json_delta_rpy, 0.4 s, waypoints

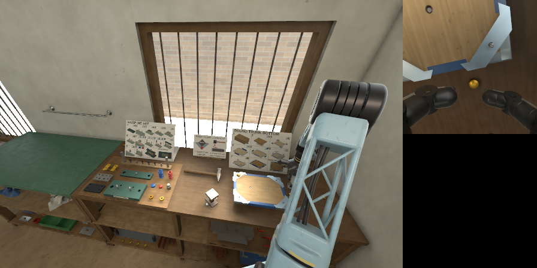R 516 -462 116, -1 0 -100, 80 -60 -1, 32, tips 0 -29 158, 30 125 157, 0 26 160, -30 125 157. Base. Head -12 33. Camera 27 185 871, 82 -18 -55, -21 -98 0

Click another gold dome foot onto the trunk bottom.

{"arm": {"position": {"x": -15.2, "y": -28.4, "z": -59.6}, "rotation": {"roll": 0.2, "pitch": 0.0, "yaw": 11.5}, "thumb": {"thumb_x": 0.0, "thumb_y": 0.5, "thumb_z": 0.1}, "index": {"index_x": 0.0, "index_y": -0.6, "index_z": -0.2}, "middle": {"middle_x": 0.0, "middle_y": -0.3, "middle_z": -0.1}, "ring": {"ring_x": 0.0, "ring_y": 0.0, "ring_z": 0.2}}}
